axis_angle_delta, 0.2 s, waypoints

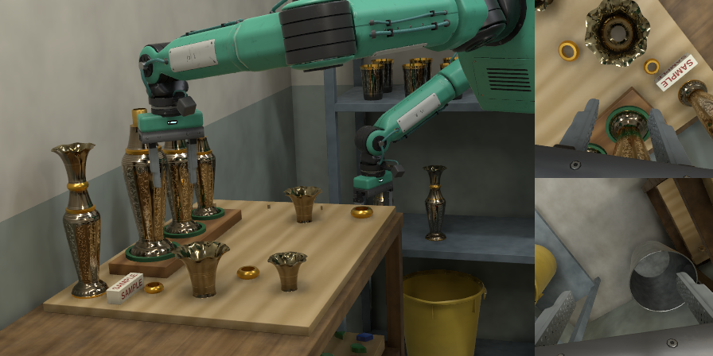R 561 -127 746, 0 0 -100, 0 100 0, 110. L 450 630 1038, 0 1 -100, 52 85 1, 54. Base. Camera -692 1599 1394, 67 -71 -24, -74 -67 -6

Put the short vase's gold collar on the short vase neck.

right position: 0.0 0.0 0.0
left position: 0.2 1.7 -2.7; rotation: -0.01 0.01 1.00 9.6; gripper: 5.4
base: 0.0 0.0 0.0
